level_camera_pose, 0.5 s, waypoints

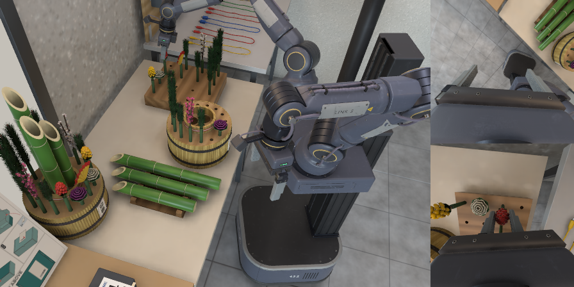R -194 975 1402, -17 99 2, 12 0 99, 30. L 141 709 542, -3 100 -1, -31 0 95, 110. Base. Camera 1142, 2 74 67, 100 -3 0
R451744601483599502512500599030 L535677385497600499469500595110 B500500500

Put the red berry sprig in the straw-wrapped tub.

R454704595483599502510500599027
